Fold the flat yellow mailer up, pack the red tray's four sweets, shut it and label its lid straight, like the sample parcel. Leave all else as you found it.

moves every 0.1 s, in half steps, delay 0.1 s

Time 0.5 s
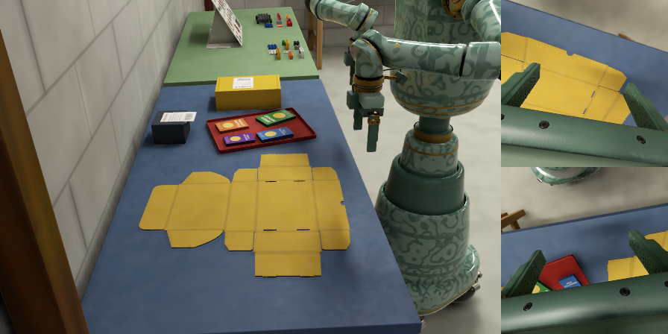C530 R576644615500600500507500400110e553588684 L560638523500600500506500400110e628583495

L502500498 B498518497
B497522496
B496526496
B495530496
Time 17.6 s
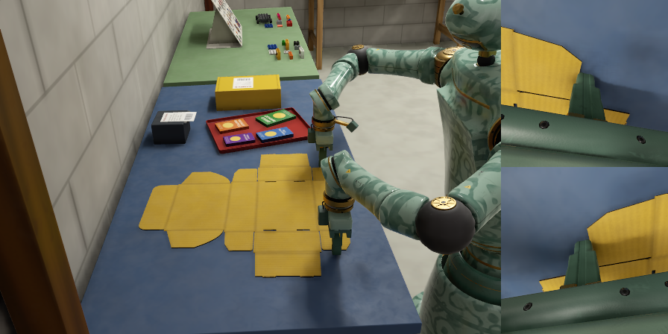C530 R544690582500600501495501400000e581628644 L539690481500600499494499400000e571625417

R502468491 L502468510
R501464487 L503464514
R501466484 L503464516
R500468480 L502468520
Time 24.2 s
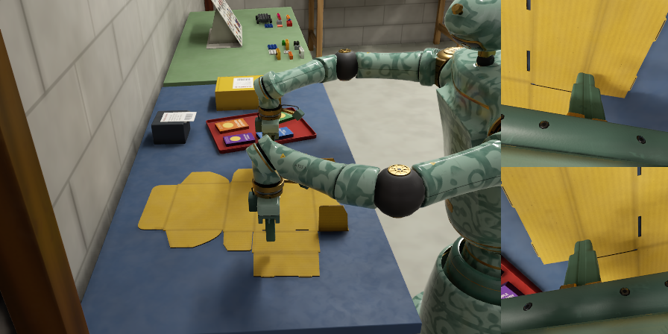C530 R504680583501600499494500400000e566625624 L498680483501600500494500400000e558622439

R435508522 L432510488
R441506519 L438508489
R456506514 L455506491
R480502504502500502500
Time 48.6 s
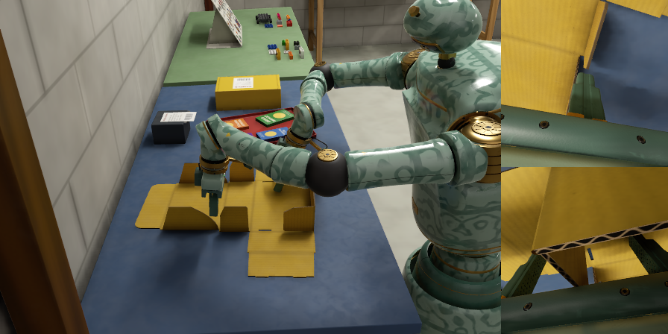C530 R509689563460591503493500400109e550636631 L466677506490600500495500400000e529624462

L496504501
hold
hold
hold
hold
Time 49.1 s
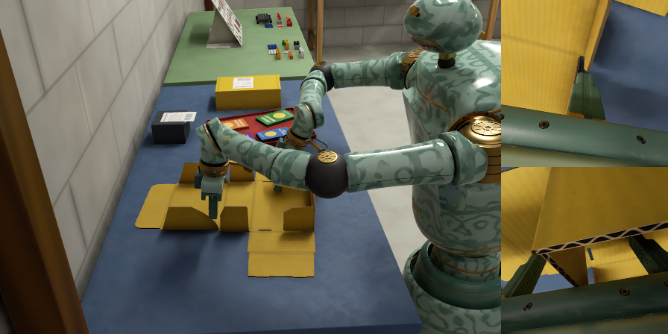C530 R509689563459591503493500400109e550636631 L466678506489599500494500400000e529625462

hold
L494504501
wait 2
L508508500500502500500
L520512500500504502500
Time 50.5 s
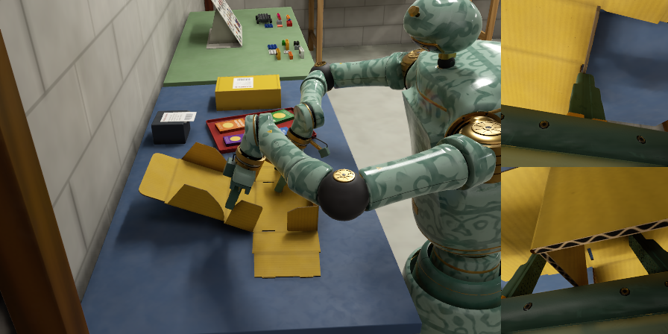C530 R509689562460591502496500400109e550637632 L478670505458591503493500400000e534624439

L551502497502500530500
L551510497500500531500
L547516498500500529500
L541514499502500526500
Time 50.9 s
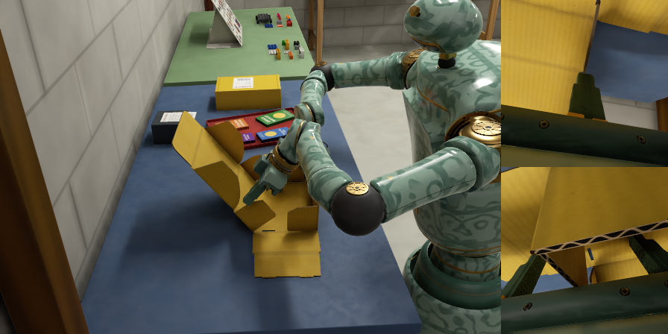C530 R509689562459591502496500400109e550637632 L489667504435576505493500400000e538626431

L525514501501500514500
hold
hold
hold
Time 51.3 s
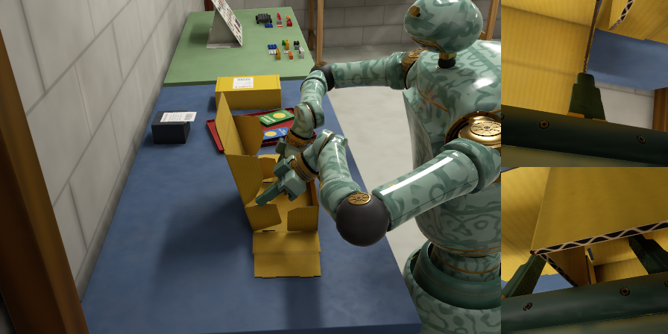C530 R509689562459591502496500400109e550637632 L495668504425565505493500400000e539629429

R497532507504504501500 L502510500
R500526502502502502500 L518512496499496496500
R502518498500500502460 L531516493499494496500
R501510496500500500460 L524514497500496498500
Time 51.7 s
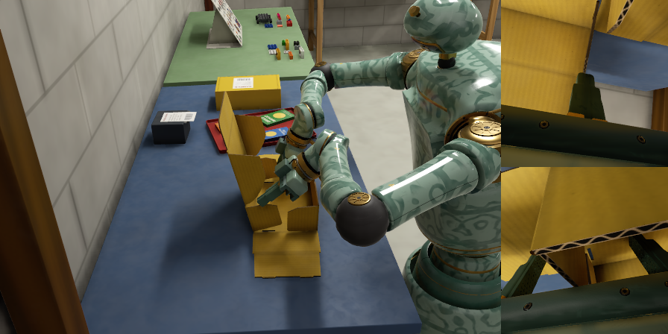C530 R509689562459591502496500400109e550637632 L496668504425566505494500400000e539629429

R501504496500500498460
R499502496500500502460 L500506498
R498500498501500504460
R500502500501500504482
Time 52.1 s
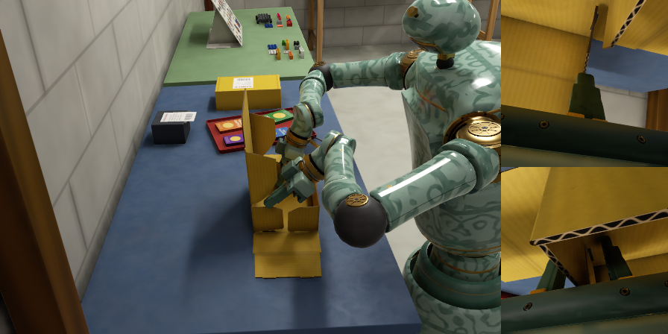C530 R509688562461592501496500400030e550636631 L500669503425566504496500400000e539630429

hold
hold
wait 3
R500504500500500500496
hold
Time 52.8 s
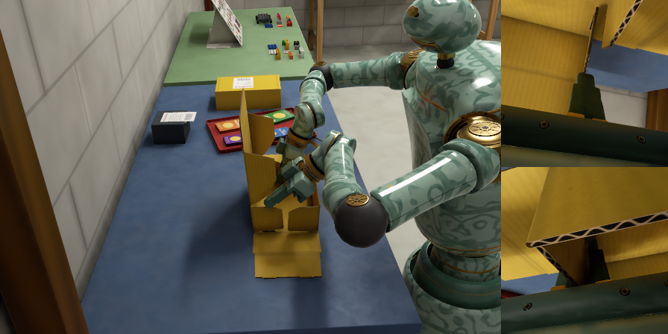C530 R509688562459591502496500400012e550636631 L500669503425566503496500400000e539630429

hold
R498502500500500502497
R498504500500500500500
hold
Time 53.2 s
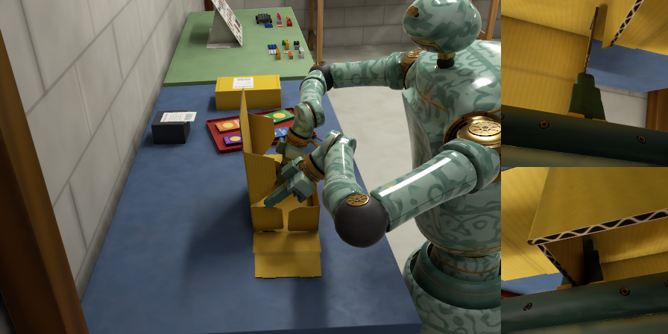C530 R509688561460592501497500400003e550636631 L500669503425566503496500400000e539630429

R500512502
R500518502 L502504500
L516490499
L531476493499498496500
L534482458499498484500
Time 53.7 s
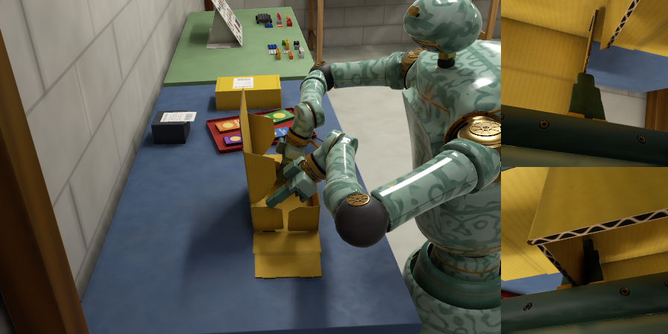C530 R509688561460592501497500400003e550636631 L502668503425566503496500400000e539629429

L529502418498500470500
L525512398498500464500
L523514399498500462500
L522516403498500462500
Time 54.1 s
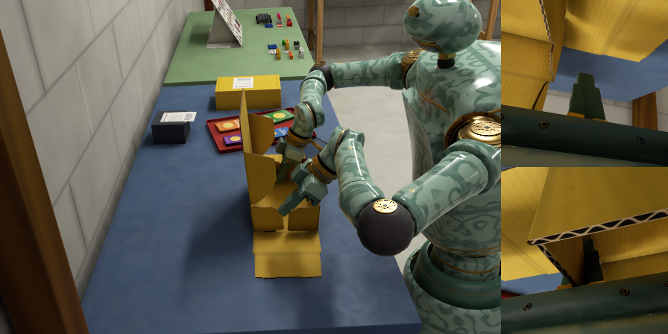C530 R509688561460592501497500400003e550636632 L509667488439579502496500400000e549625415

L519518408498500462500
L508528425498500464500
L497538441498500464500
L489546451498498462500
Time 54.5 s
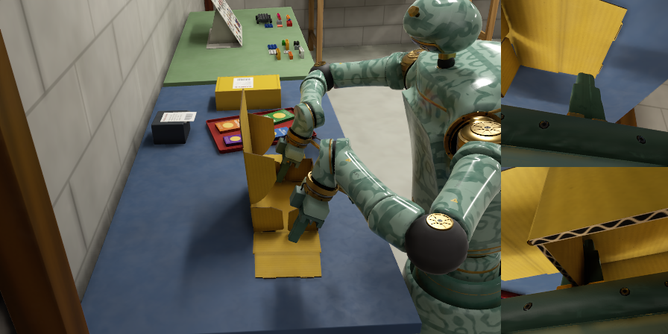C530 R509688561460592501497500400003e550636631 L513671469463593502496500400000e563623402

L488548455498498462500
L489548457498500464500
L489544459497500468500
L493528477498500480500
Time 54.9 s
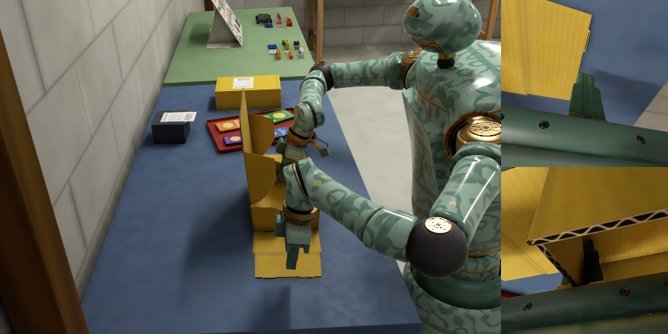C530 R509688561460592501497500400003e550636631 L510682458491600501496501400000e562625403

L496508493
hold
hold
hold
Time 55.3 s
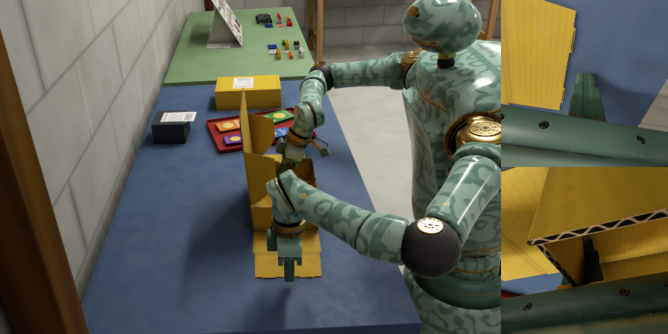C530 R509688561460592501497500400003e550636631 L510685455500600500496500400000e561626404

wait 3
L500500500
hold
hold
L501516506
L503530512
L501526516
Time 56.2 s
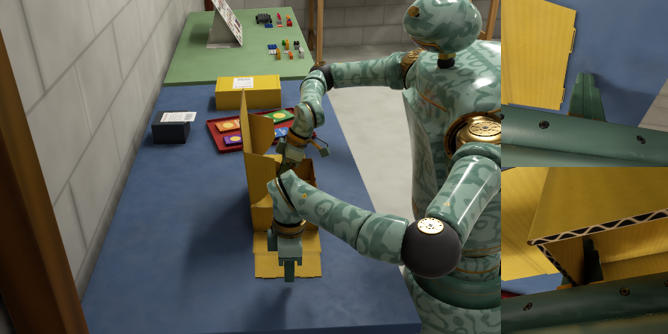C530 R509688561460592501497500400003e550636631 L510686455500600500496500400000e561626404

L501516516
L499508516
L499504516
L499500513
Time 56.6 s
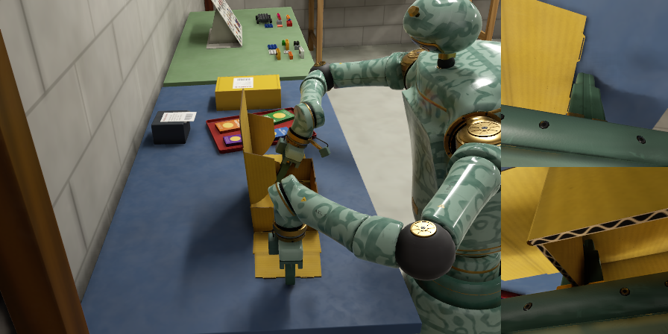C530 R509688561460592501497500400003e550636631 L510690458499600500496500400000e559628405

L500494508
L500476508494500499500
L499460513486500501500
L500454520478500501500
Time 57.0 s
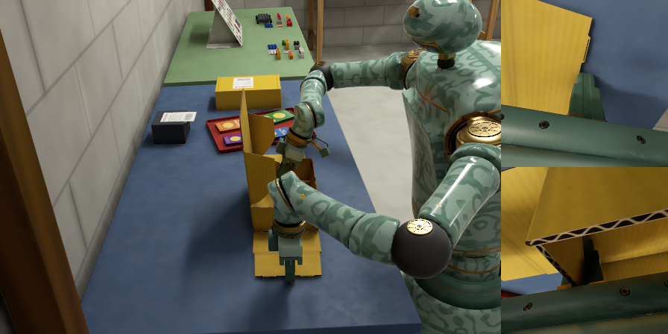C530 R509688561460592501496500400003e550636631 L510688459500600497496497400000e557627407

L500454527471500500500
L501456533471500500500
L500460537471500500500
L500470537474500502500
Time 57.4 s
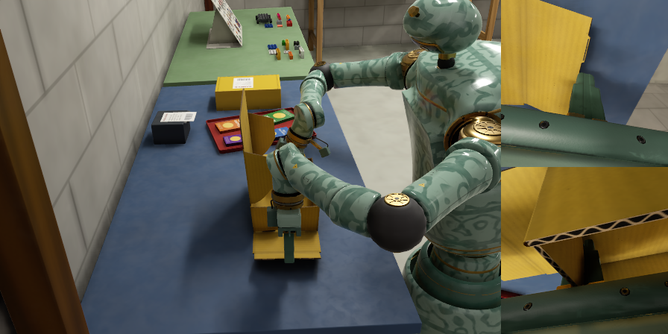C530 R510688562460592501496500400003e550636631 L510678463499597476496476403000e548619415

R498518500 L500478531480500502500
L499492506502500500500
L499510476524502497500
L497540449534502499500
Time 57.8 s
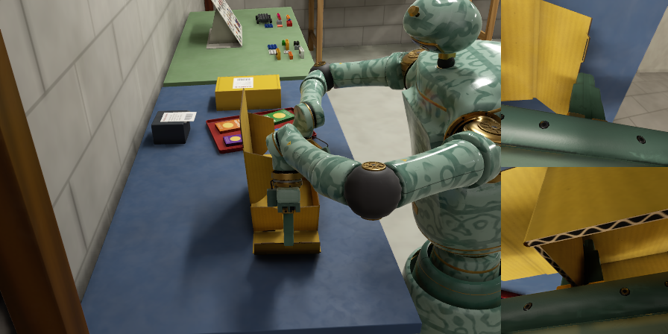C530 R510688562460592501496500400003e550636631 L510673468499593464497464407000e542612423

L497564441537500500500
L497570460536500498500
L497560484534500499500
L497536497520500500500
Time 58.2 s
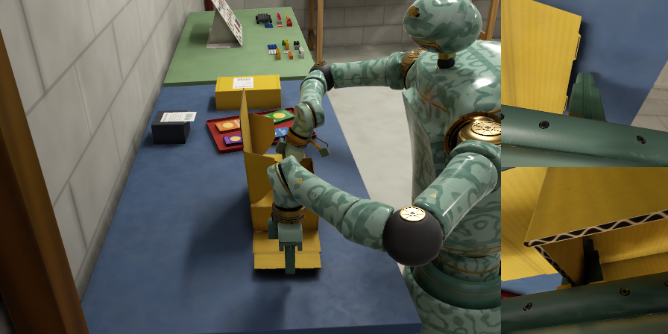C530 R510688562460592501496500400003e550636632 L510684458500600490496490401000e556625407

L500512498506500501500
hold
hold
L498488517501500514500
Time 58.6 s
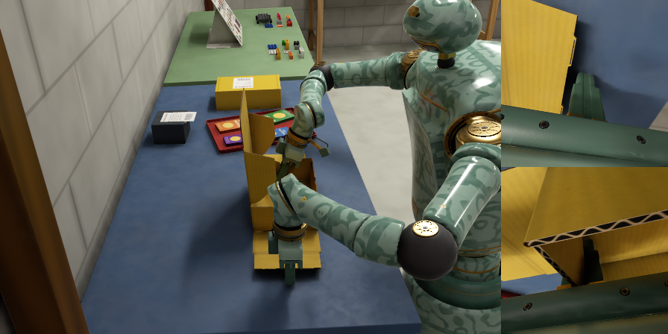C530 R510688562460592501496500400003e550636631 L510689457500600500496500400000e560628405

L497470533502500526500
L500450539502500530500
L500436539500500531500
L502434549502500528500
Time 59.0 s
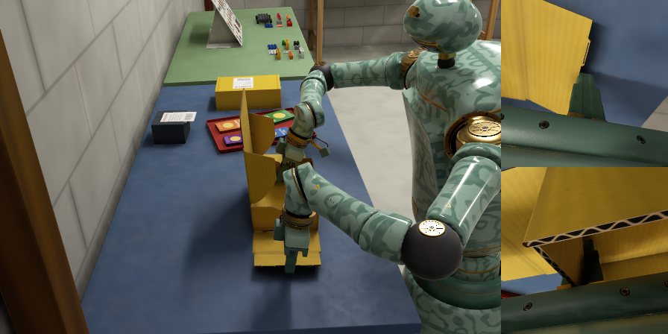C530 R510688561460592501497500400003e550636631 L510682462483599500496500400000e561626403

R498518500500500500504 L502436555502500528515
L502440557504500526500
L502446557502500520523
L501456559501502512500
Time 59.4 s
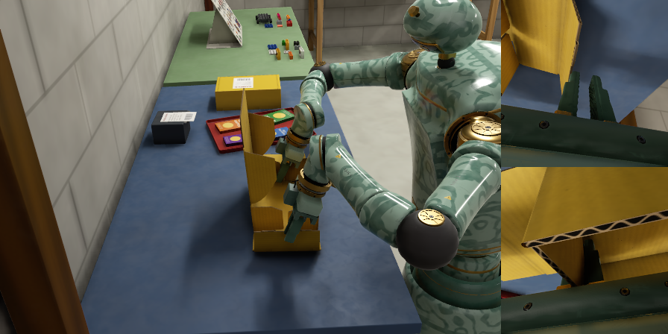C530 R510688561460592501496500400003e550636631 L511668473462593501496500400014e558622405

L501466563501502504519
L500474566
L501484563500500498519
L501496559
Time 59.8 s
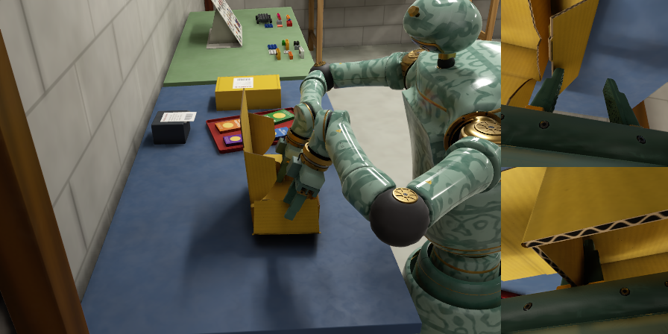C530 R510688561460592501496500400003e550636631 L511660486457590502496500400053e549616414

L499508553502500500518
L496512548
L493518542
R500518500500500500500 L490526539
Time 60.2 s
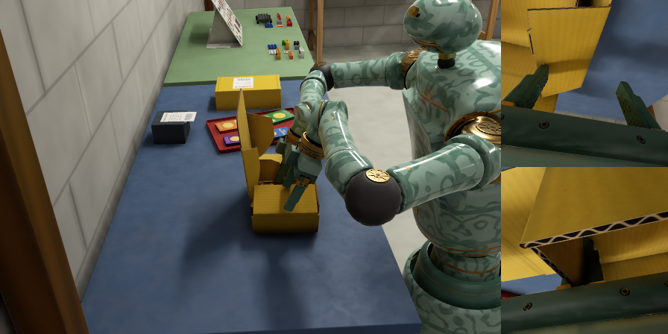C530 R509688561460592501496500400003e550636631 L512660497458591502496500400089e541614425

L490536537
L489544527
L489546515500500500488
L490540510
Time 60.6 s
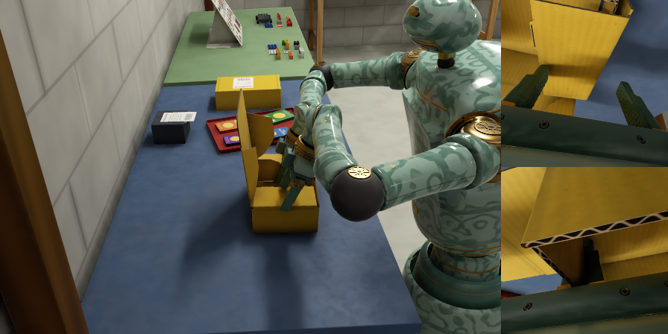C530 R509688562460592501496500400003e550636631 L510667505458591502496500400089e537618432

L492532512500500502469
L491532506
L489536498498500500489
L487536495
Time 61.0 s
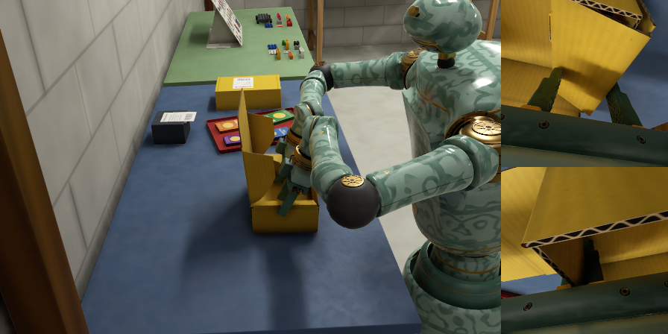C530 R509688562460592501496500400003e550636631 L508675507457590502496500400057e536624434

L484538493500498500494
L486536493
L490532492500500500493
L494522491
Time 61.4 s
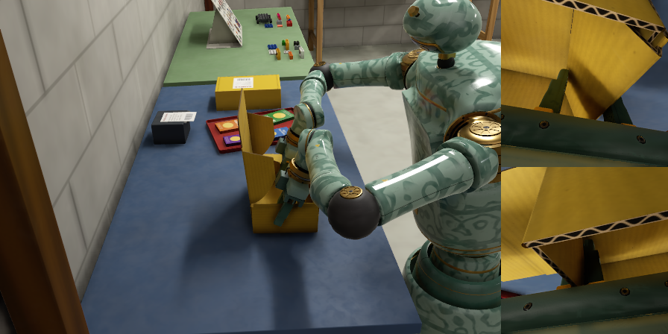C530 R509688562460592501496500400003e550636631 L506682506458591502496500400041e537629433

L496512489500500500474
L497508486
L497502488
L497502488
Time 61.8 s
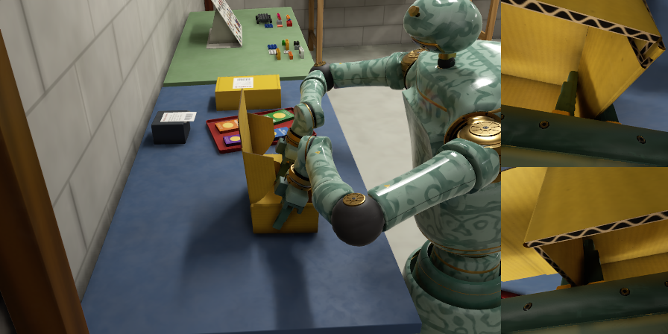C530 R509688561460592501496500400003e550636631 L505685504457590502496501400017e538631431

hold
L496508493
L497518497498500500497
L497526497
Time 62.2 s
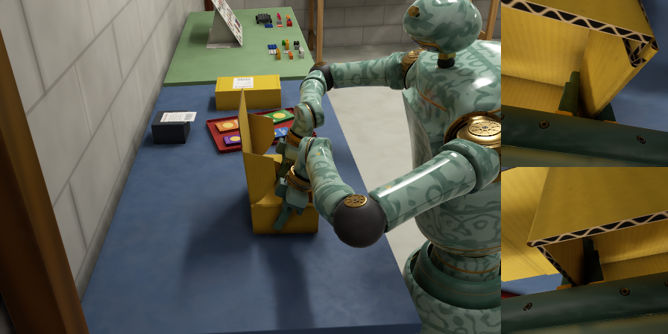C530 R510688561460592501496500400003e550636631 L505685503457590502496501400013e539631430

L497532497
L497532497
L497532497500500498496
L495524497
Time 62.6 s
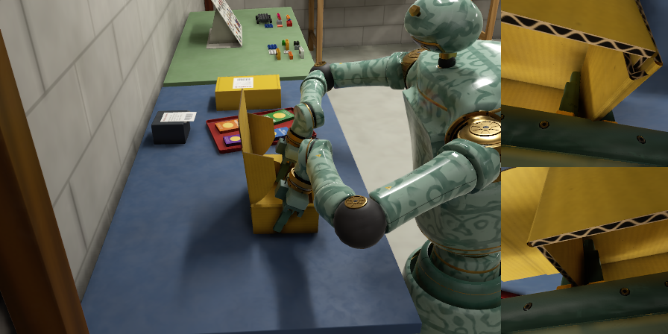C530 R510688561460592501496500400003e550636631 L505686503458591502496500400013e539632431

L493516497
L494514499
L494514499
hold
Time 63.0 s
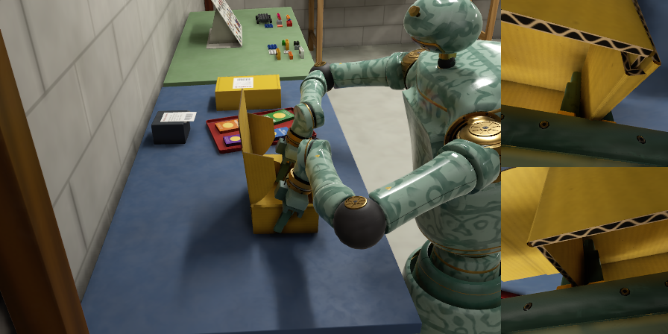C530 R510688561460592501496500400003e550636631 L506687503459591502496500400010e539632431

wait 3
L494520499
L494526499
L494532499
hold
L494526499
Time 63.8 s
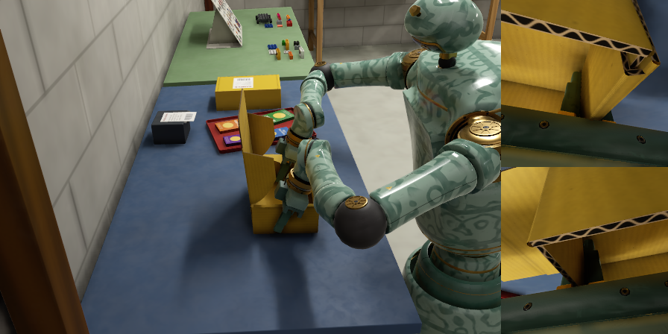C530 R510688561460592501496500400003e550636631 L506687503459591502496500400010e539632431

L494518499
L494516499
hold
hold
L494508501501500504510
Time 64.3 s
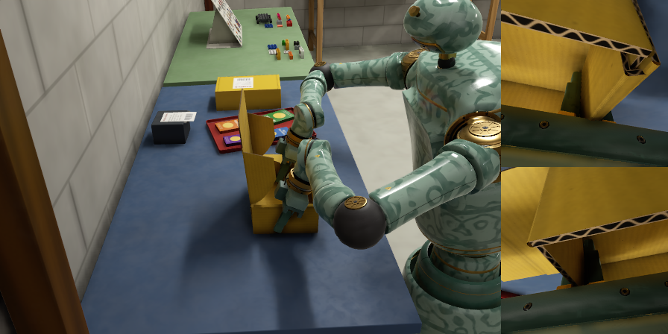C530 R510688561460592501496500400003e550636631 L506687503459591502496500400010e539632431

L495502503501500504520
L493496506
L495492507498500502500
L497494507
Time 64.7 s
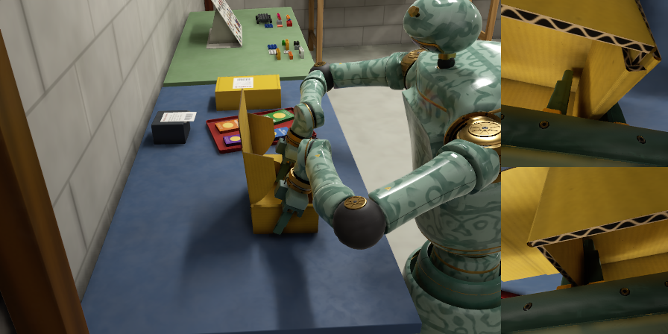C530 R510688561460592501496500400003e550636631 L505686503458591502496501400030e538632431

hold
hold
hold
L499500496500500500469
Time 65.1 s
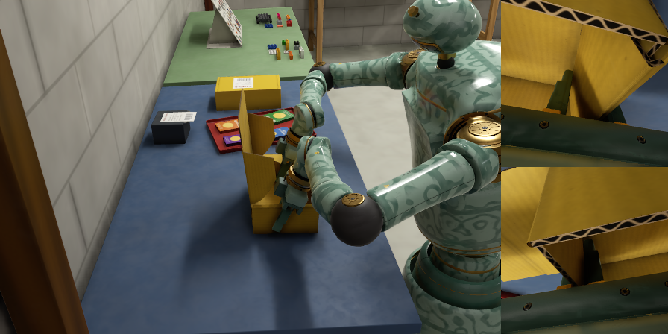C530 R510688561460592501496500400003e550636631 L505685504458591501496500400030e538631432

L498498492
L498498492
hold
hold
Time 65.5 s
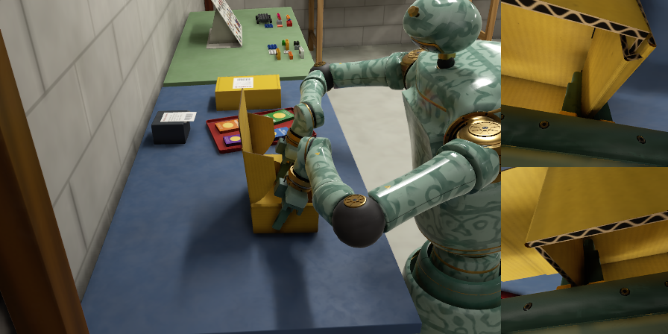C530 R509688561460592501496499400003e550636631 L505685503458591501496500400008e538631431

L500502500
L500510500
L500516500
L500516498
hold
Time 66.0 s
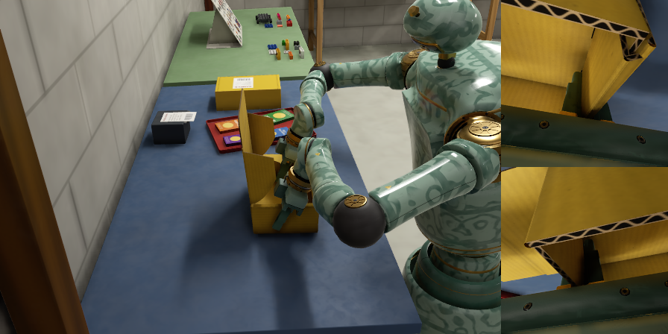C530 R509688561460592501496500400003e550636631 L505685503458591502496500400008e539631430

hold
L500522498500500500510
L500528500
L498532498
L498528498
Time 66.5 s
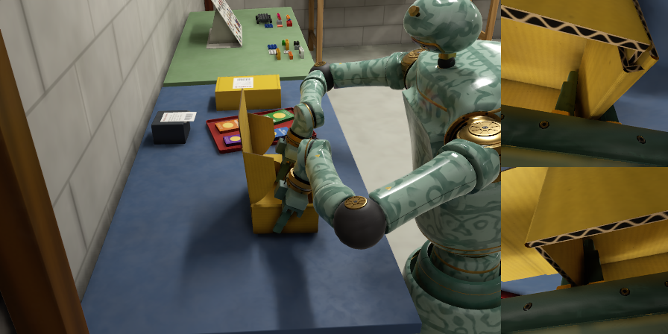C530 R509688561460592501496500400003e550636631 L505687503458591502496500400018e539632431

L496528499
L496528499498500502491
L496520499
L495512497
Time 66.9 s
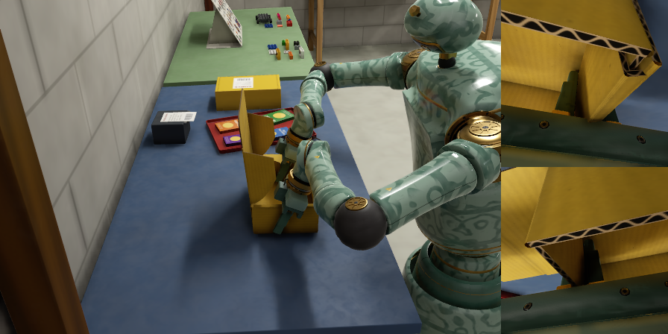C530 R509688561460592501496500400003e550636631 L505687503459591503496501400016e539633430

L495510497
hold
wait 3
L495516497499498504494
L495520497499498504494
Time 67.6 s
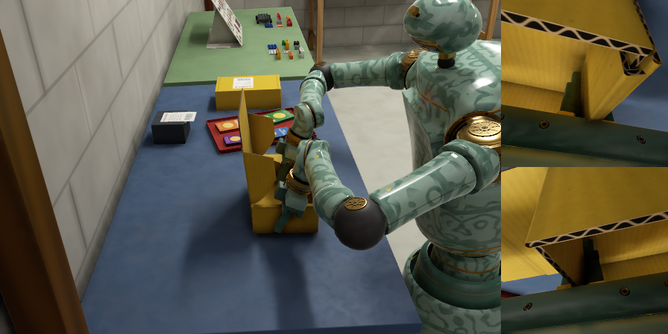C530 R509688561460592501496500400003e550636631 L505687503460591502495501400011e539633430

L495522497499500504495
L496526499
hold
L496526499499500504500
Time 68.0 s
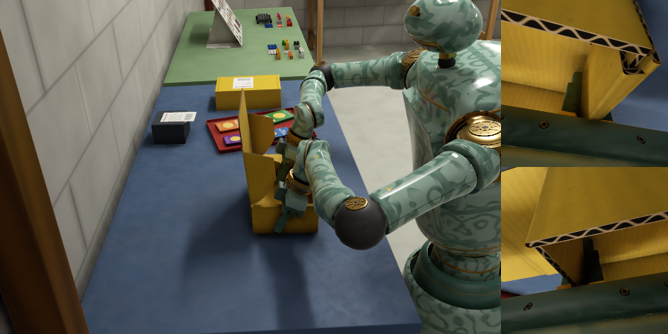C530 R509688561460592501496500400003e550636631 L505687503460591502496500400009e539633430

hold
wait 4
L496502501500500500500
hold
hold
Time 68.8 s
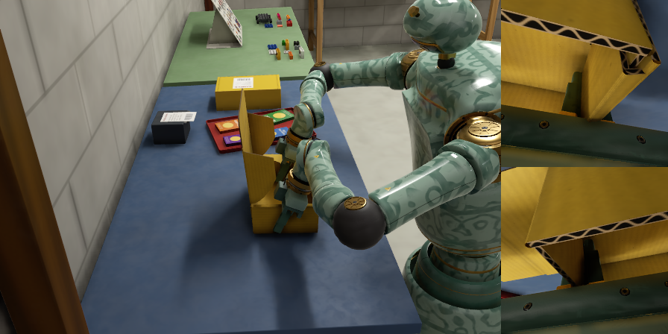C530 R509688561460592501496500400003e550636631 L505687503460591502496500400009e539632431

hold
L498500500500500500500
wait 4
R500504502500500500527 L500502500500500500510
R501492504 L498504500
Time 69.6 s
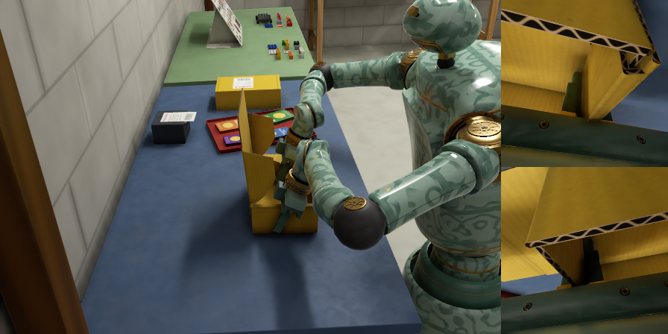C530 R509688561460592501496500400003e550636631 L505687503460591502495500400009e539632430

R498486502 L498520500498500502500
R500488500 L498532498499498504500
L499534496
R498500500 L499532496498498502491
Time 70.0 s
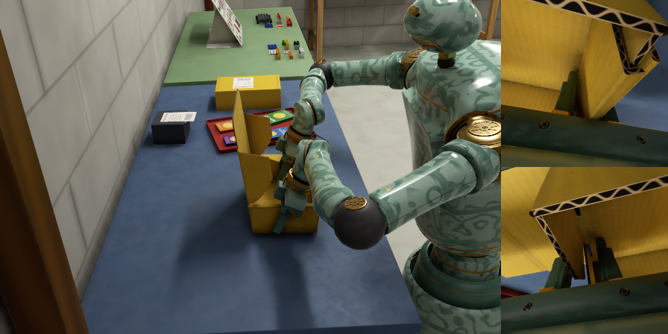C530 R510686562460592501496500400030e550635632 L505687503459591502496501400019e539633430

hold
hold
L498530498497500507497
hold
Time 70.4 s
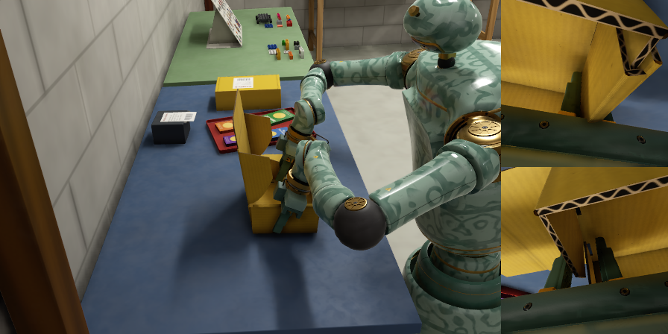C530 R510686562460592501496500400030e550635632 L505687503460592502496501400010e539633430

L498528498499500506495
hold
hold
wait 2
R496502499
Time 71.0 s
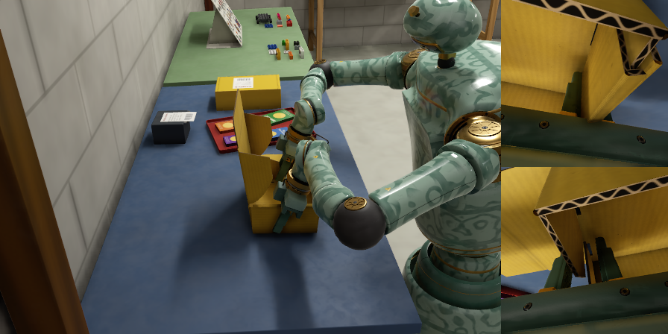C530 R510686562460592501496500400030e550635632 L505687503460592502496500400009e539633431

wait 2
R498502500
hold
L498502500500500500500
hold
